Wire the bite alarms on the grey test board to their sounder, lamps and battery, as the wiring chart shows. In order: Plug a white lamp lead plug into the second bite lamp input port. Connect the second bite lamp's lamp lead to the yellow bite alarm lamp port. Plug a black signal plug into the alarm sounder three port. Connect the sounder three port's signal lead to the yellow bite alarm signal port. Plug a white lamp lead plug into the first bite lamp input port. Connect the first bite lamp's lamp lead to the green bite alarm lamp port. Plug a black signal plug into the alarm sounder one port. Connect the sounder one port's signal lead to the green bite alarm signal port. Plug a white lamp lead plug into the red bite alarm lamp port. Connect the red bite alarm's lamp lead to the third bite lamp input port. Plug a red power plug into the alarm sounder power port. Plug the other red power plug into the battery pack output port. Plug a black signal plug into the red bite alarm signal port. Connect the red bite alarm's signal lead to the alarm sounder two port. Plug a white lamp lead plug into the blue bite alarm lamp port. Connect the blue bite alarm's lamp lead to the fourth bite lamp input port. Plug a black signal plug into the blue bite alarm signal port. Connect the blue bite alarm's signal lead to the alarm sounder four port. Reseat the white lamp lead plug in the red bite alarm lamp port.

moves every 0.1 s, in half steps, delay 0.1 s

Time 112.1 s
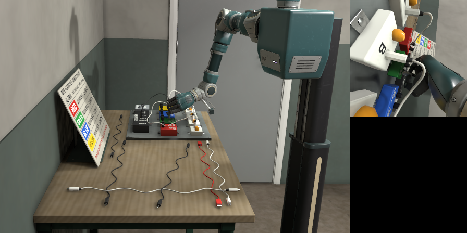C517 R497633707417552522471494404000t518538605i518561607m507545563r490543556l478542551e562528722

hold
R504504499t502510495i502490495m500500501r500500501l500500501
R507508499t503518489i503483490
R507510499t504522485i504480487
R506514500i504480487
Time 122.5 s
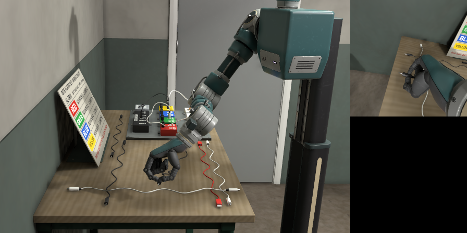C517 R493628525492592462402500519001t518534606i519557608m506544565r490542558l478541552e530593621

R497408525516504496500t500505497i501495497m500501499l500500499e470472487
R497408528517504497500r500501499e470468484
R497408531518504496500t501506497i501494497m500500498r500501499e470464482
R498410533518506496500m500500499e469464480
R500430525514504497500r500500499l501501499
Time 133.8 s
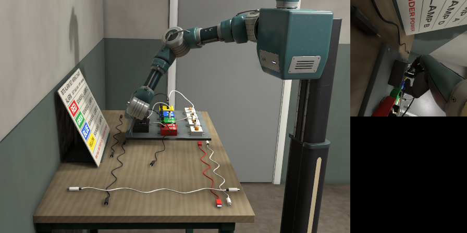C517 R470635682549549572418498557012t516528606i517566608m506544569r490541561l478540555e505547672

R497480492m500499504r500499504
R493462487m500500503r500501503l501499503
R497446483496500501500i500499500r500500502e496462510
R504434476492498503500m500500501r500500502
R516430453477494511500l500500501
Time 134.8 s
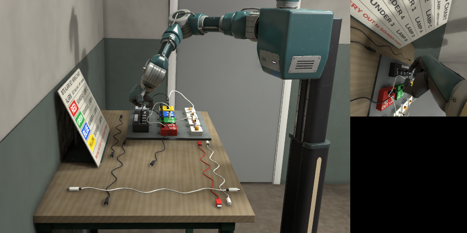C517 R474613657526583549412500547010t517529606i517565608m506543574r490540566l479539560e510530686

R534494401446486525500e523504531
R536504403443486525500e523512528
R536516403442486521500e520520523
R534526404443486520500
R533536405443486520500
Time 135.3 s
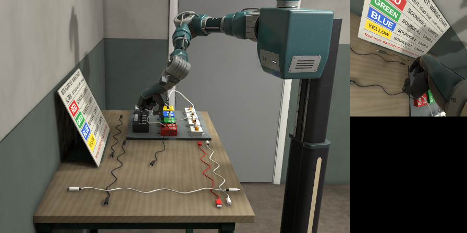C517 R483615626498600497406500534010t517529606i517564608m506543574r490540566l479539560e516534694

R533546408443488517500
R529560418450490513500e506556494
R526572429459490510500e500558483
R520578452473492507500e501558482
R514574475484496504500e503550480
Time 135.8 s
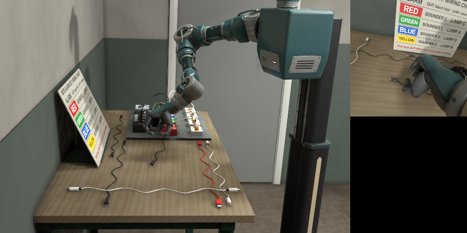C517 R488631604489590458403500525010t517529606i517564608m506543574r490540566l479539560e517549690

R509560489
R506544494
R503522497
hold
R501500499
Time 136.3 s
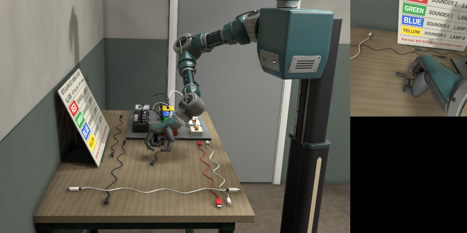C517 R489640603489589455403500524010t517529606i517564608m506543574r490540566l479539560e517555688

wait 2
R494506489500498500500
R487516479
R483524472500498500500
R483530472500498500500
R490530479
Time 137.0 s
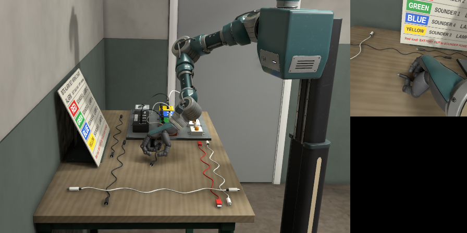C517 R486645598490589455403500523010t517529606i517564608m506543574r490540566l479539560e515558684

R497528489e496514482
R501522496e497508489
R501516499e500508494
Re501504499
Rt500501500
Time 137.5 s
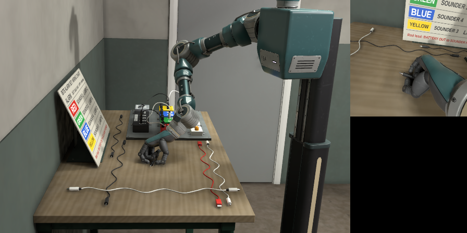C517 R485650596490588455403500522009t517529606i518564608m506543574r490540566l479539560e514561679

Rt500505500i500495500
hold
Ri501495500
Ri501495500
Rt500502500
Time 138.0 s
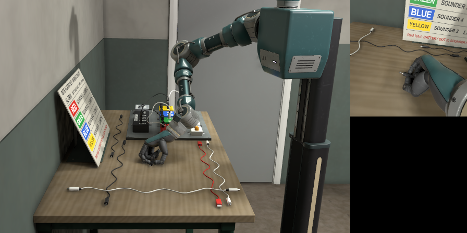C517 R484651596490589455403500522002t518534606i519559608m506543574r490540566l479539560e514561679

Rt500501500i499500500
Rt500500499i500499499
Rt500502498i500497498m500500497r500500497l500501498
Rt500504498i501495498l501500497
Rm500500497r500500497l501501497
Rt500504499i501495499m500500497r500500497l501501497
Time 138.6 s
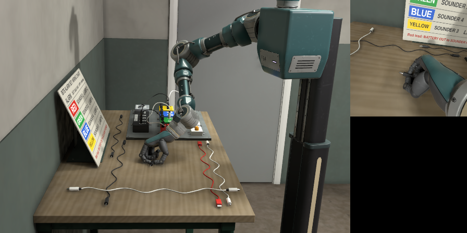C517 R484651596490589455403500522001t518535605i519557606m506543572r490540563l479539557e514561679

Rt500505499m500500497r500500497
Ri501495498m500500497r500500497l500500498
Rt500505498i501494498m500500497r500500497l500500498
hold
R504494499m500500497r500501497l500501498
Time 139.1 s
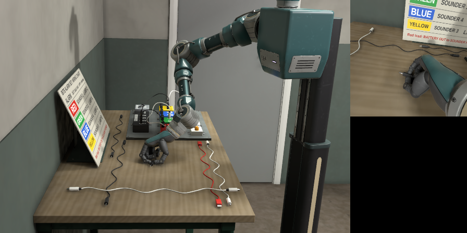C517 R484651596490589455403500522000t518535605i519556607m507544567r490540559l479540553e514561679

R503480500500498500500
R501460501i500496498m500501497l500501498
R504442504503496500500t500503499i500497499r500501499l500501499e494462520
R504424510508494500500t500502499i500498499m500501500r500501500l500500501e491446525
R504410518514492497500m500500502r500501501e496434533
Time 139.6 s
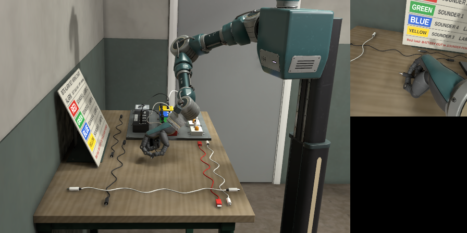C517 R485638598491590457402500520001t518535606i519557608m507545563r490542557l478541552e513554684

R507410535524492496500t501503499i501497498e498424533
R510420555540490494500i501496497m500500501
R512434569552488493500t501504498i501495497m500500499r499501499l500500499
R514446576558490493500t500505498l500501499
R514454579562490495500t500506497m500500498e494446503
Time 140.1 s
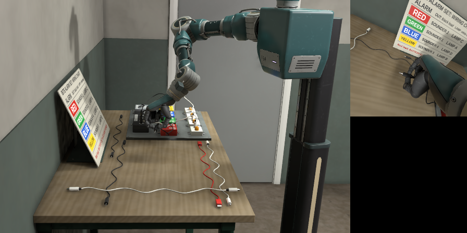C517 R487620612498599487401500511001t518534606i519556607m507544565r490543557l478541552e513538690

R514462582564490496500r500500499l501501499e493454499
R514468585562488497500i501494497
R515474589559488497500e511492517
R515480595557486500500
R517488596551482500500e531504537
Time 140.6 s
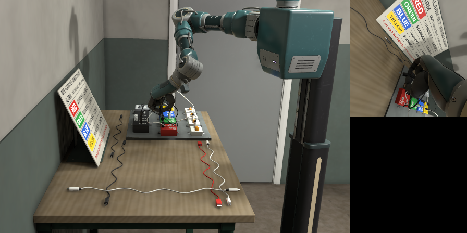C517 R491610638500591541400500500001t518535606i519556607m507544563r490543556l478542551e514529691

R515496595542474503500e559520562
R515504598534466506500e593526585
R517508599528458509500i501495498m500501500e628522598
R518510598524450510500i501494498e658504597
R519514593521446510500e668484581
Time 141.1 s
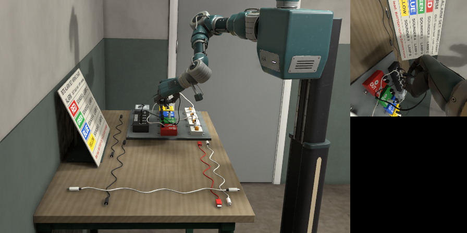C517 R494610666479572566405500469001t518535606i519556608m507545563r490543556l478542551e534533710

R517518591520446511500e660464559
R515522586517446511500
R515530586516446513500
R517544576513456513500e547468504
R514556557510470510500e479490496
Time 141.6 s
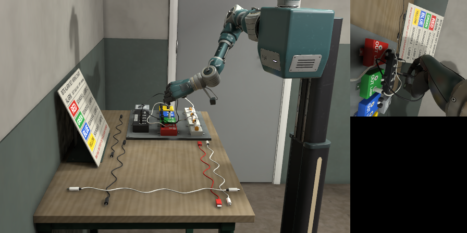C517 R498616692438554556433500426001t518535606i519556608m507545563r490543556l478542551e574524724

R506556531507482507500t501504498i500496497e449512491
R500544514504492507500t501504499i500497498l500499500e451520493
R501530504i500496497m500499501e463520494
R503514500i501496498e482512499
Rt500503499i500497499r500500501l501500501e494504500
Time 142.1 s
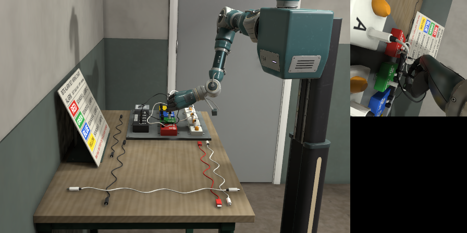C517 R498626697430549552440500420001t518535606i519556608m507545563r490543556l478541551e564527722

Rm500500502r500499502l501500502
hold
Rm500500502r500499502l500499502
hold
hold
hold
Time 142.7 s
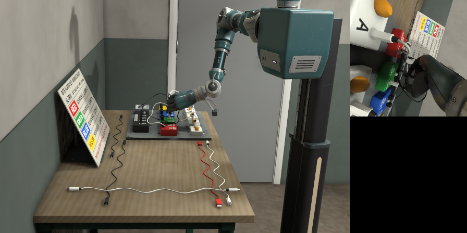C517 R498627697431549553440500420001t518534606i518557608m507544566r490541559l478540554e564527722

hold
R500500497
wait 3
R499504499
R497512497497500500500
R499516496
R500516497
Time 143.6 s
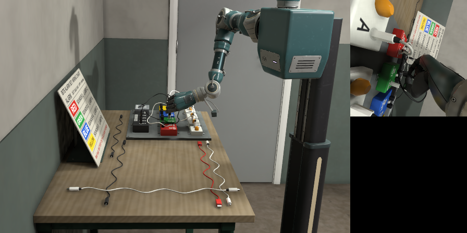C517 R497629697431550552440499420001t518534606i518557608m507544566r490541559l478540554e561529722

R501512499
R501508499
R503506497
R503506497
R503504497
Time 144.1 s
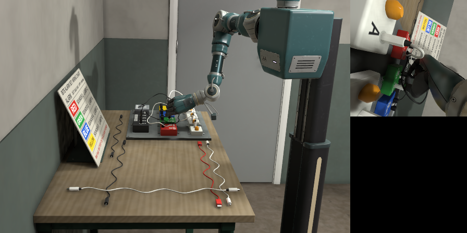C517 R497632697431550552440499420001t518534606i518557608m507544566r490541559l478540554e559531721

R503504497
hold
Ri501496498
Rt501504498i501495497r500501499l501501499
Rm500500499r500501498l501501498
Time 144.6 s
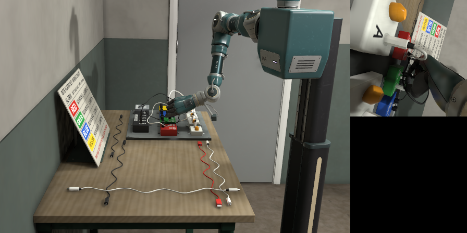C517 R498632696431550552440499420001t517535606i518556608m507544566r490541559l478540554e558531721

Rt501505498i501494497m500500498
R501488499t501506497i501494496m500501497r500501498
R501478499l500501499
R501482499t501504498i501496497
Rt501502499i501497498m500500501
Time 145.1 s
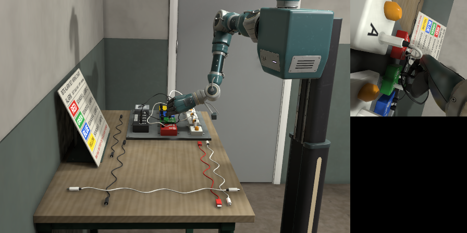C517 R498630697431550552439499420001t518535606i519556608m507545563r490543557l478542552e561529721

Rm500499502r500499501l500499501
Rm500499503r500499502l500499502
R501498499i500497499
hold
hold
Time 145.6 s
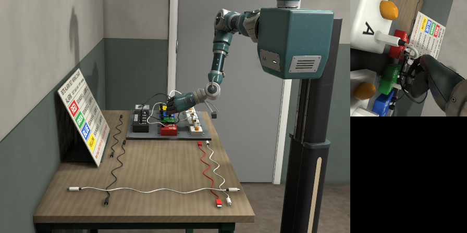C517 R498629697431550552440499420001t518534606i519556608m507544566r490542558l478541553e561529722

hold
hold
R499502499499500501500
R499506501
R499508501
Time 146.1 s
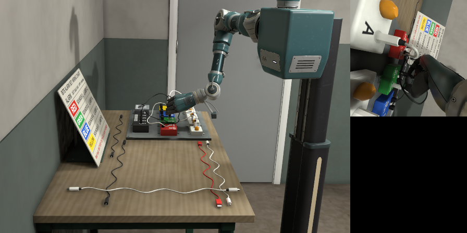C517 R497630697430550552440498420001t518534606i518556608m507544566r490542558l478541553e560529721

R500506500
R501506499
R501506499
R503506497
R506504494
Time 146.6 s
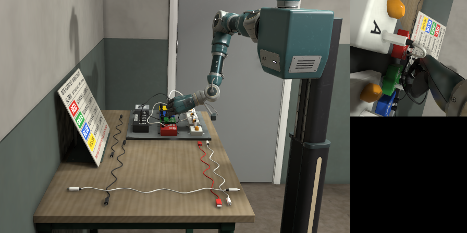C517 R497632697430550552440498420001t518534606i519556608m507544566r490542558l478541553e559531721

hold
Rt500503499r500500501
Rt500504499i501496497r499500500
Ri501495497m500500499r500500499l501500499
Rt501505498i501494496m500500498
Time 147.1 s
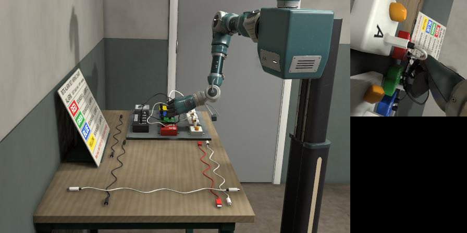C517 R498632697431550552440498420001t518535606i519556608m507544566r490542558l478541553e558531721

R501504499t502509496i502491495
R501508499t502511495i503489494r500501499l500500499
R503510500t502514493i503487492m500501499r499501498
R504512501t503516492i500484489l500501499
R503512503500500500500t503519488i497484489
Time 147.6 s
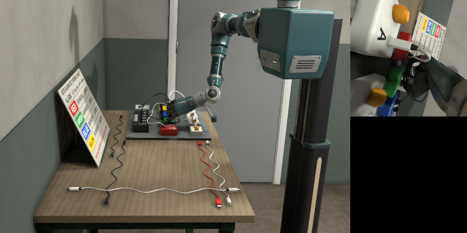C517 R498634696430550551440498420001t516535607i520556608m507545563r490543556l478541552e557532720

R500510503t504522486i503480486m500500499
R503512503t505525483i505478484
R501516504t505526482i505477483
R501518504t506526481
R503518506
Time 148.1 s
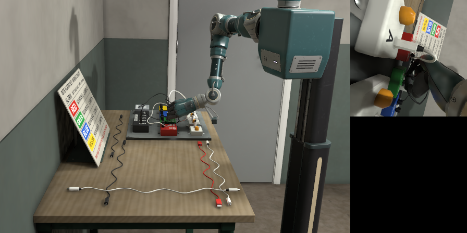C517 R498635696430550551440497420001t514535607i519556608m507545563r489543556l478542551e555533720

hold
hold
hold
R501512507
hold
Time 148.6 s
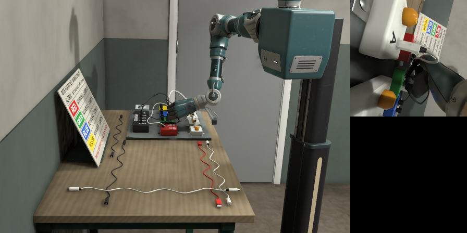C517 R498636696430550551440497420001t513535607i519556608m507545563r489543556l478542551e555534719

hold
hold
hold
hold
hold
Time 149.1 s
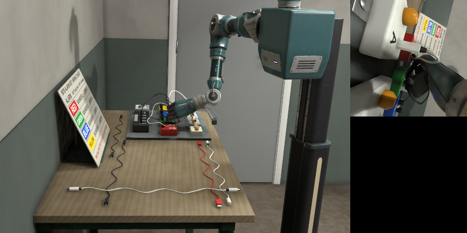C517 R498636696430550551440497420000t513535607i519557608m507545563r489543556l478542551e555534719

hold
R501508504
R501504501i506476482
R503500500
R503496497
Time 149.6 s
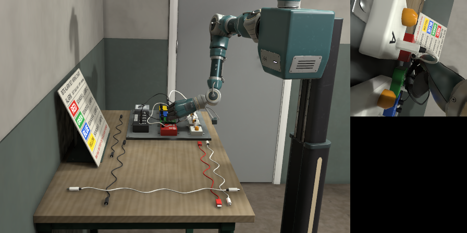C517 R498636696430550551440497420000t514536607i518557608m507545563r489543556l478542551e555534720

R503498497
R503502497t507526481i506475480
R504506499t506523485i505478484l500500499
R504510501t506522486
R504512501t507524483i506476482
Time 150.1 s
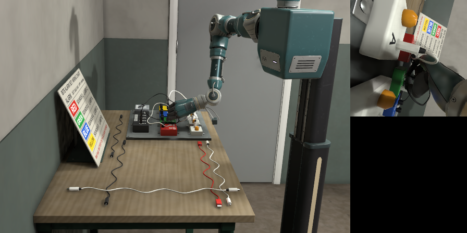C517 R499636696430550551440497420000t514536607i519556609m507545563r489543556l478542551e555534720

R506514503t507526481i506475480
R506514503
R506514503
Ri506474479
hold
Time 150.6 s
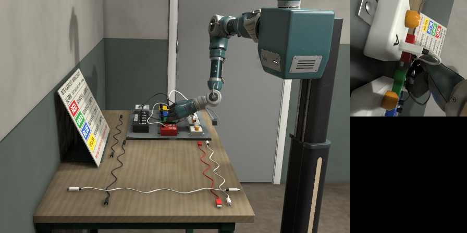C517 R499637696430550551440497420000t513536607i518557610m507545563r489543556l478542550e554535719

hold
hold
R503504500
R504502499
R504500499
Ri506474479l500500501
